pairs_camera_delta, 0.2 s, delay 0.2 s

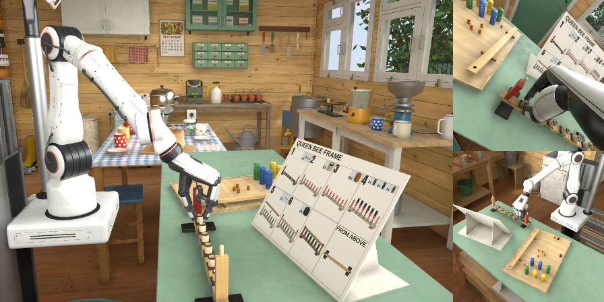R -75 180 1067, -1 98 22, 98 -3 21, 3, tips 22 48 177, 23 82 179, 10 63 93, -14 59 82, -30 58 75. Base. Camera 486, 1 -97 -23

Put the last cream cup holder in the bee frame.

position x=+0 y=+1 z=+0 grip=+5 thumb thumb_x=+0 thumb_y=-4 thumb_z=+0 index index_x=+0 index_y=+3 index_z=+0 middle middle_x=+0 middle_y=+0 middle_z=+1 ring ring_x=+0 ring_y=+0 ring_z=+0 little little_x=+0 little_y=-1 little_z=+1 | base forward=+0 left=+0 turn_left=+0.0
